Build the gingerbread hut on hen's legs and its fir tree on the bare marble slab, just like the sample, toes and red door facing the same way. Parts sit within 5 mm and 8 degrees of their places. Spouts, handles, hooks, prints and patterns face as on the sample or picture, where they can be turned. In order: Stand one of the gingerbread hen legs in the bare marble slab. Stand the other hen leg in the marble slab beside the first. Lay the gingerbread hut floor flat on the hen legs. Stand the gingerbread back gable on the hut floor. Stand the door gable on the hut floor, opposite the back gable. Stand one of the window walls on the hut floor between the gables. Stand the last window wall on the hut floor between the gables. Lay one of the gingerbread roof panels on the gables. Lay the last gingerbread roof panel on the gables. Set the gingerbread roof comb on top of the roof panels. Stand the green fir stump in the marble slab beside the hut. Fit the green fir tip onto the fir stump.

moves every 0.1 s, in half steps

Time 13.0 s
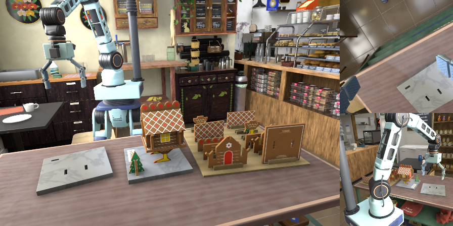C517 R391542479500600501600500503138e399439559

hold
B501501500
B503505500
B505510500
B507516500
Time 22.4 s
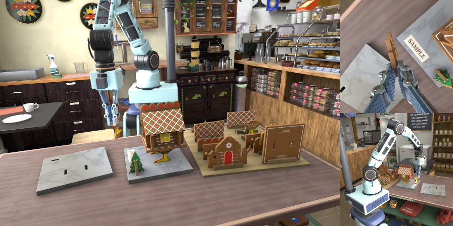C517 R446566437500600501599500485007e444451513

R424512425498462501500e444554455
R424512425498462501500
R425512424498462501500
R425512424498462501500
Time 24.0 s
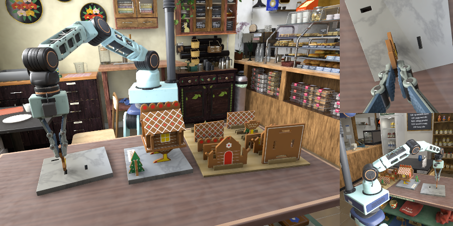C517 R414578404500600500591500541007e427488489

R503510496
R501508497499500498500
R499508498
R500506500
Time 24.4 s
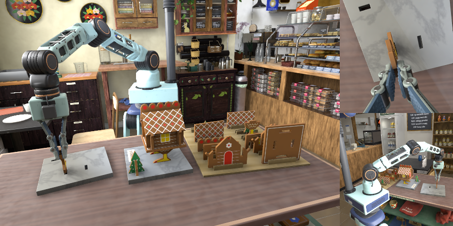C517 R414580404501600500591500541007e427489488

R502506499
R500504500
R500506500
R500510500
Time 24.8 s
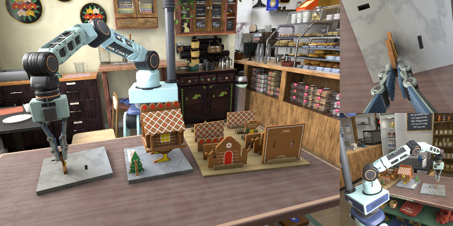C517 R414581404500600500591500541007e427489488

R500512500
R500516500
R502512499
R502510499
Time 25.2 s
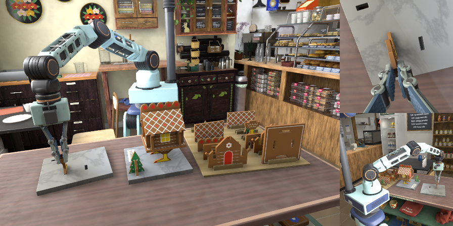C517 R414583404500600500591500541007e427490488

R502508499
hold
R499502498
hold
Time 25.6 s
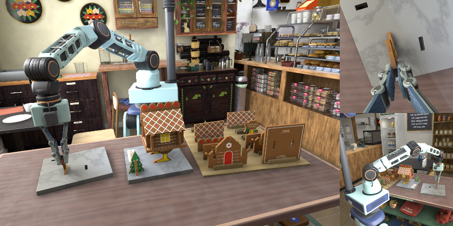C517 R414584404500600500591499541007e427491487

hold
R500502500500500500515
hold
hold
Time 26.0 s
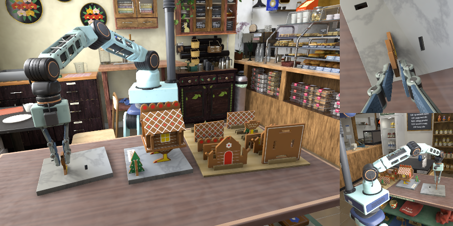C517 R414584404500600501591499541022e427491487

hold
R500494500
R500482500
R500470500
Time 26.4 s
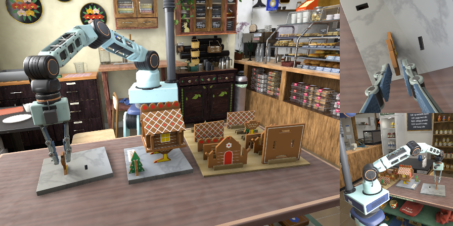C517 R414582404500600500591499541022e427490487

R501456502
R512450510500504500500
R530452527500512500500
R550462546500518500500
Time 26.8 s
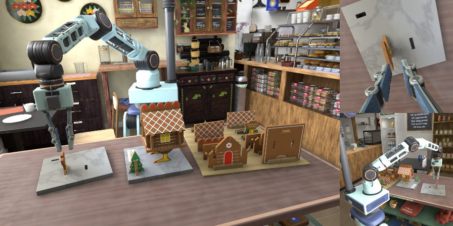C517 R418572408500600500594500535022e428482491

R565474563500524500500e511420551
R574482571502528499500
R575486573502528499500
R578488574501528497500
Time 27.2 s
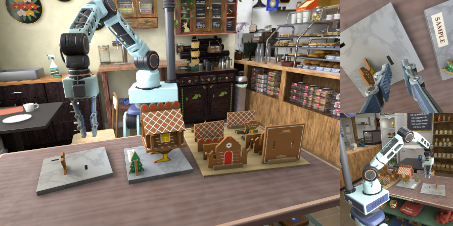C517 R432568421500600500598500518022e433465502

R578490574501528497500
R575490573502528499500
R577488572502528499500
R577488572502526499500
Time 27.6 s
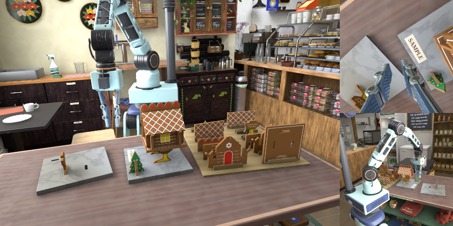C517 R450566439500600499600500495022e443452513

R577488572502526499500
R577490572502528499500
R579490571503528496500
R582490568503528496500
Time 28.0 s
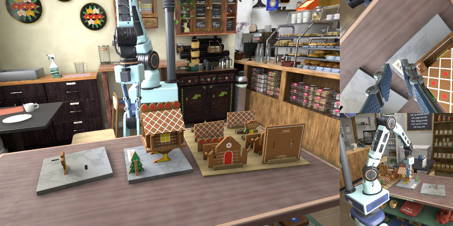C517 R467564455500600499597500474022e453443524

R583490562502528499500
R589492557502528499500
R593494550502530499500
R597496541502530499500
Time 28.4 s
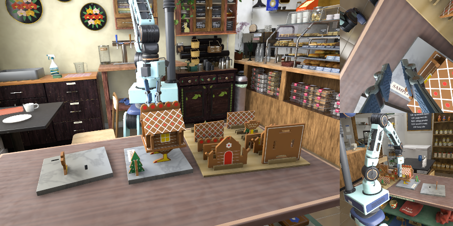C517 R486562467500600500589500454022e463439532

R603498531502530499500e523498501
R605500523501530497500e518504488
R602502513501530497500
R606504507502530499500
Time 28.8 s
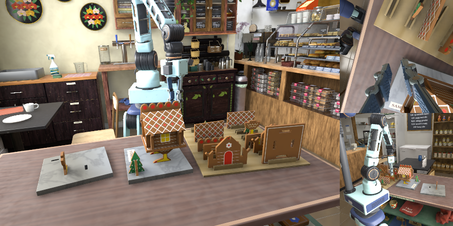C517 R509562472500600500576500435022e468439531

R606504498502528499500
R608506494501528497500
R605506493499528498500
R605506493499528498500
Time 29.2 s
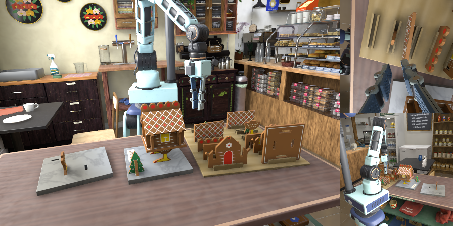C517 R532563471500600500561500421022e477443521

R605506493499528498500
R605506493499528498500
R607506493500528500500e557536463
R607506493499528498500e561540465
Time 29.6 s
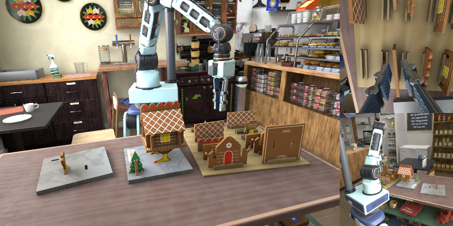C517 R552564470499600500545500411022e490450513

R607506493499528498500e565542472
R603506493499528498500
R601510494499526498500
R588516494499524498500
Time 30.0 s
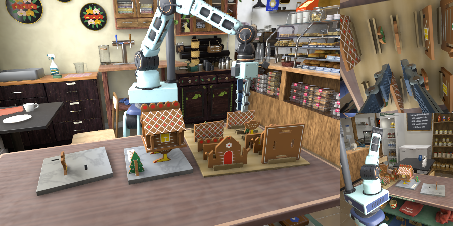C517 R577566469500600500524500403022e505461508

R571524496499518498500
R548528497499512498500
R523526497497506499500
R508518498
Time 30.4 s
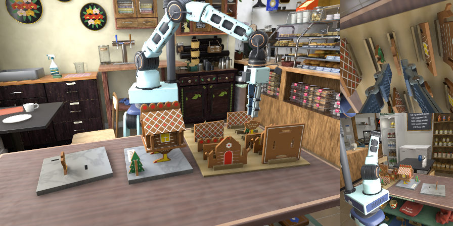C517 R586572468499600500516500401022e514468506

R501508502499500498500
R500500500
hold
hold
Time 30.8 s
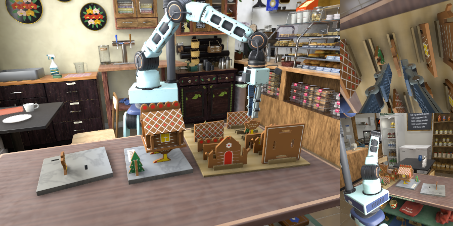C517 R586572468500600500516500401022e514468506

R500510500503500501500
R499522498503502501500
R499538498
R500544500
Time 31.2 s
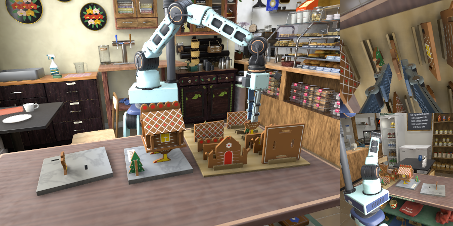C517 R586578468500600501515501401022e515471505

R500536500
R500524500
hold
hold
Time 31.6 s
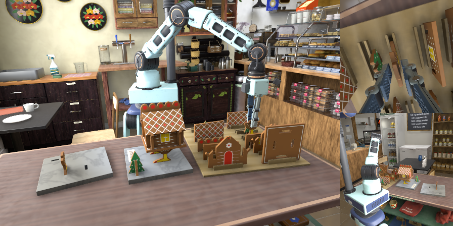C517 R586582468500600501515501401022e517473504

hold
R500500500
R500500500500500500484
hold
hold
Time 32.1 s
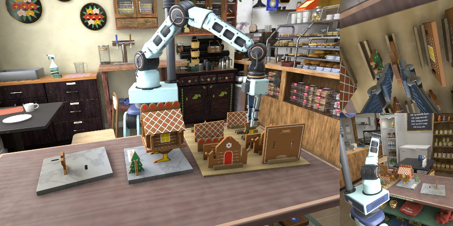C517 R586582468500600501515501401011e517473504

hold
hold
hold
R500498500
R500488500
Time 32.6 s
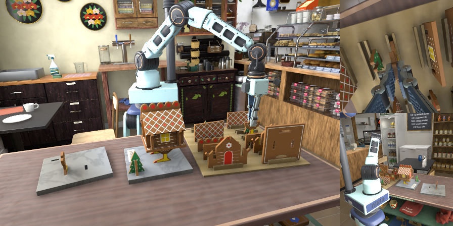C517 R586582468500600501515501401007e517473504

R500476500e490492498
R497462499
R489450497500498500500
R469438496500490500500
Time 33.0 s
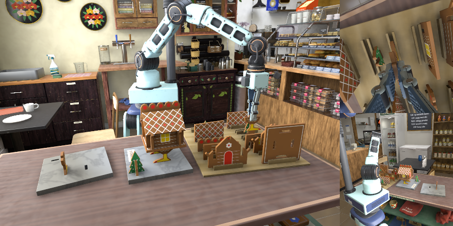C517 R585574468500600501516501401007e514469505

R443430494500482500500
R418436492502474499500
R406446489502470499500
R399458489501470502500
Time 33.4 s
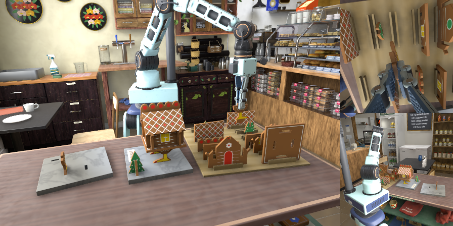C517 R569561466501600501533500405007e500457508

R397462489501468502500
R397466489501468502500e425462522
R396468488501468502500
R393468487501468502500
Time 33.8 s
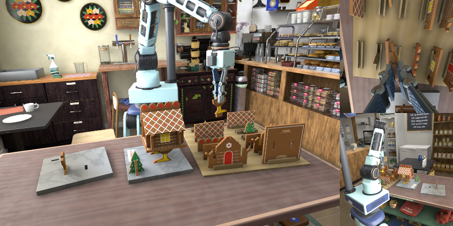C517 R547553463500600500554500416007e484448514

R395466490500468500500
R395466490500466500500
R397468489501466502500
R396468488501468502500
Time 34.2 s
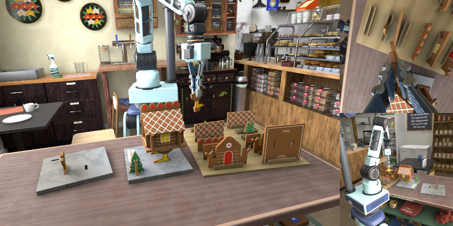C517 R524546461501600500573500432007e473442523

R394468489501468502500
R394468489501468502500
R396468488501468502500
R394468489501466502500
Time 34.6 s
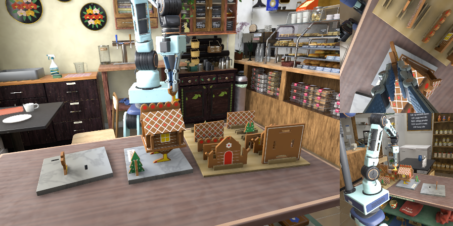C517 R501539458501600501587500451007e467439532

R393472487498466501500
R395480481498466501500
R393488473501466502500
R395500465501466502500e464510479
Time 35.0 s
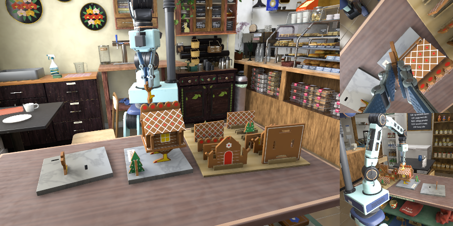C517 R478534454501600501597499474007e462438535

R400512461501466502500
R403524454498466501500
R411536448498468501500
R419548441499470503500
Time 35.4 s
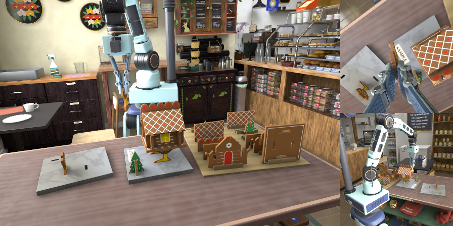C517 R458539444501600501600499499007e452442526

R427554439499472503500
R433560438498472501500
R435562437498474501500
R435566437498476501500
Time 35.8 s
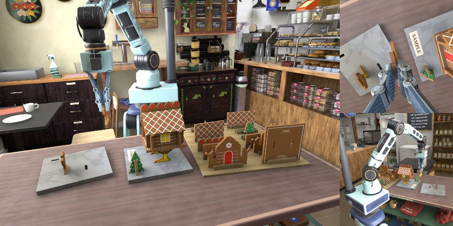C517 R442552430501600501598499520007e442453512

R438568440498476501500
R446572445498478501500e456566448
R451576451498480501500
R464572463498484501500
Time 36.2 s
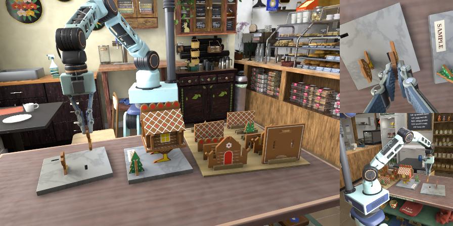C517 R430567419501600502593499536007e433467500

R478562476496490502500
R491544487
R497528495
R499510498
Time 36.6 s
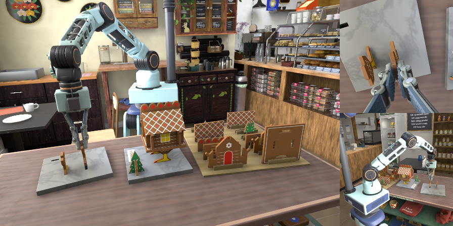C517 R427577415500600501592500540007e431474495

hold
hold
R500502500
R501508502500498500500
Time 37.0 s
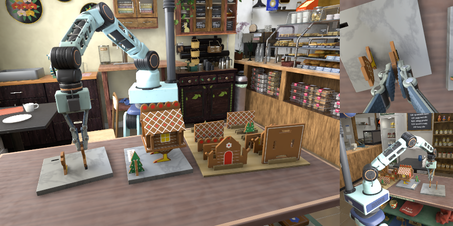C517 R427578415500600500592500540007e431474495

R501510502
R501510502
R500510500
R500508500
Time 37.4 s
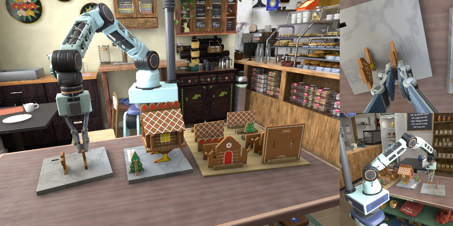C517 R427580415500600500591500541007e431474495

R500504500
R500504500
R500506500
R500510500
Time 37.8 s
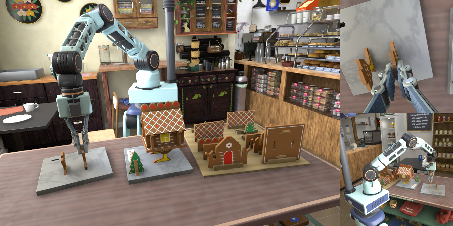C517 R427582415500600500591500541007e430475495

R500510500
R500510500
R500510500
R500512500
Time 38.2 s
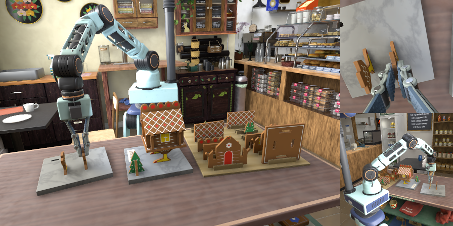C517 R427584415500600500591500541007e430476494

R500510500
hold
hold
R499500498
hold
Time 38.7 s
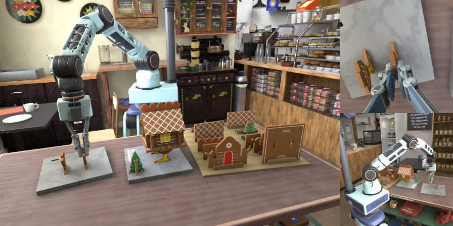C517 R427584415500600501591500541007e430476494

hold
hold
R500502500500500500515
hold
hold
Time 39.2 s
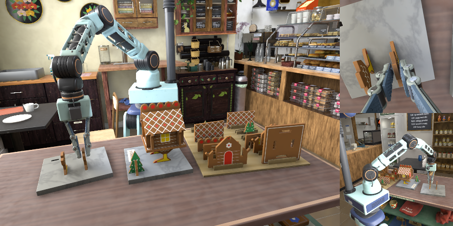C517 R427584415500600501591500540022e430477494

hold
R500498500
R500492500
R501482502
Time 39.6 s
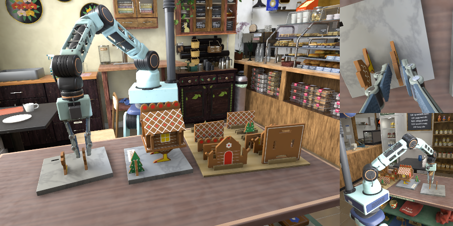C517 R427583415500600501591500541022e430476494

R501468502
R504452500498502501500
R526442493499508498500
R552438488502516495500
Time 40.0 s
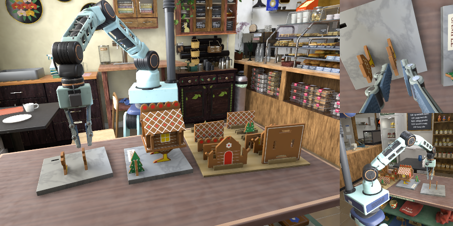C517 R430572415501600500593499537022e432472496

R577442479502524492500
R591452476502528492500
R599458477502530492500
R599460477504532491500
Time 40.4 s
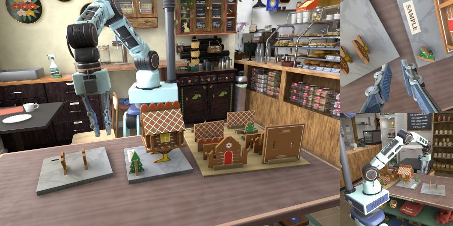C517 R450562410507600501598493516022e441469494

R601462480504532491500
R601466482504532491500
R606470486506532490500e535504486
R608474490506534490500e535504486
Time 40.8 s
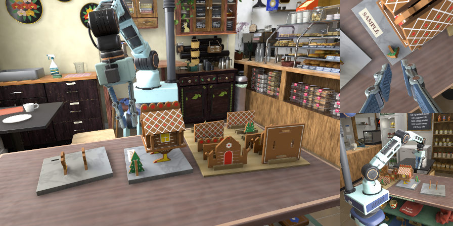C517 R473555407514599503599487491022e450469491

R608480494506534490500
R610482498506534490500
R610486502508534489500
R608492506509534491500
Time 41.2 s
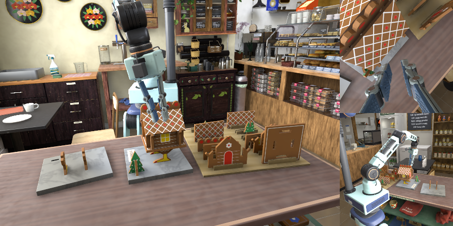C517 R497551407521598504592481465022e459469489

R608498510509534491500
R610500511509534491500
R611500513510534490500
R611500513510534490500
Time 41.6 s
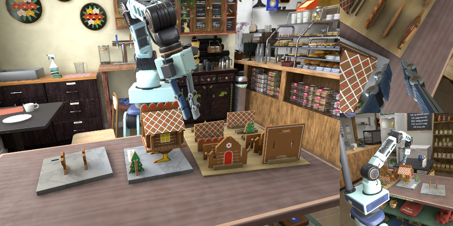C517 R520551410528596505579480442022e469470488

R610500514510532490500
R610500514513532491500
R609500512513534491500e541518492
R609502512513532491500
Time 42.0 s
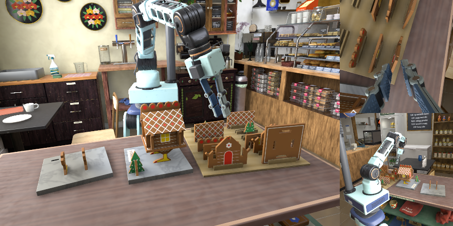C517 R544551413535593506561482423022e479473487

R610500514513532491500
R611500513513532491500
R611502513516532492500
R609502512516532492500
